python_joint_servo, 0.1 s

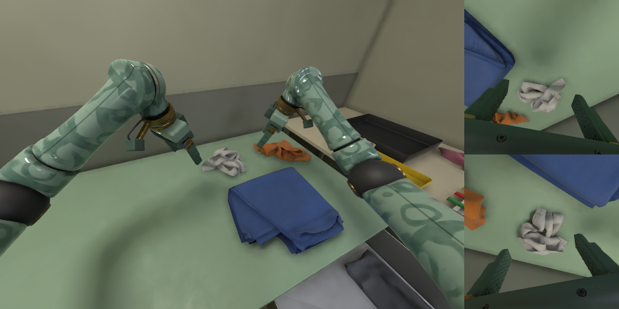R joints 80 23 -33 70 110 -129 15, 657 -195 994, 21 36 -91, -87 49 0, 90. L joints 89 21 -54 94 120 -132 67, 562 72 1020, 22 -21 -95, 71 71 0, 90. Torso joints 247. Base. Head -8 38. Camera 191 -12 1294, 78 -11 -62, -14 -99 0
right.servo_j([1.403, 0.407, -0.573, 1.226, 1.914, -2.251, 0.262])
right.gripper.move(0.090)
left.servo_j([1.546, 0.368, -0.941, 1.646, 2.095, -2.308, 1.167])
left.gripper.move(0.090)
torso.move(0.247)
base.move(0.000, 0.000, 0.000)
head.move(-0.140, 0.664)

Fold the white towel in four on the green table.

right.servo_j([1.397, 0.398, -0.570, 1.214, 1.894, -2.238, 0.245])
right.gripper.move(0.086)
left.servo_j([1.511, 0.348, -0.914, 1.614, 2.039, -2.293, 1.110])
left.gripper.move(0.086)
